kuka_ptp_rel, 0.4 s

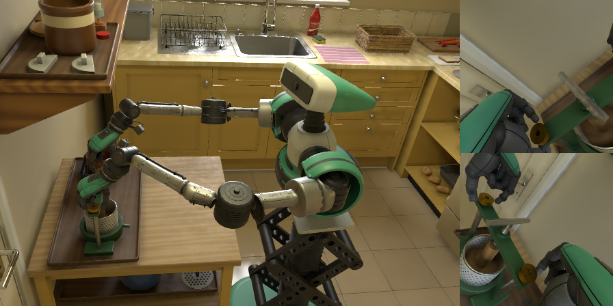R joints 86 20 -58 54 68 -63 -5, 714 -95 197, 9 5 -99, 84 54 10, 24, tips 15 20 124, 15 74 125, 7 43 74, -10 40 66, -21 39 60. L joints 98 20 -84 56 65 -66 38, 714 104 200, 2 0 -100, -100 2 -2, 23, tips 15 -20 124, 15 -73 125, 7 -44 74, -10 -40 66, -22 -39 59. Torso joints 261. Base. Camera 491 1120 1078, -14 -82 -56, -99 12 8

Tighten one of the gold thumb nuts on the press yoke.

R: PTP_REL {A1 4.31, A2 -7.99, A3 1.08, A4 -15.57, A5 4.27, A6 -3.44, A7 -13.04}
R: GRIP(23.4)
R: SET_index({index_x 0.3, index_y 0.3, index_z -0.2})
L: PTP_REL {A1 0.08, A2 -0.56, A3 -0.09, A4 -0.47, A5 -0.10, A6 -0.10, A7 0.05}
SET_base({forward -0.1, left -0.1, turn_left 0.02})
